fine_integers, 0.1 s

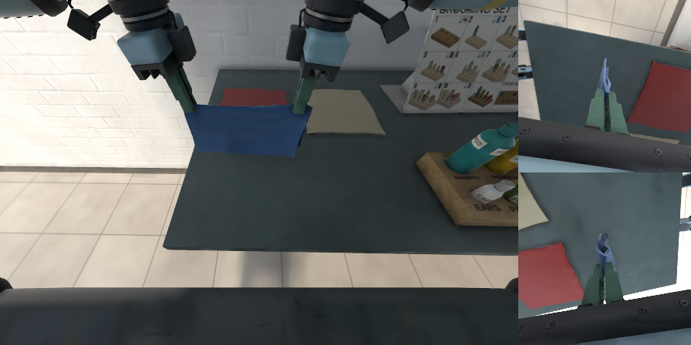R 518 -77 191, 0 10 -100, -100 8 1, 5. L 525 137 189, -1 -10 -99, 100 -7 0, 5. Base. Head 0 54. Camera 220 0 385, 58 0 -81, 0 -100 0
51842,-7726,19086,-20870,22533,1093,499,52471,13669,18893,22457,20959,-1160,459,0,0,0,-2,9508

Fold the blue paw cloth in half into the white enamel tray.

54539,-8326,19886,-20860,22535,1050,408,55059,13269,19893,22327,21011,-1055,419,1,10,0,-9,9502
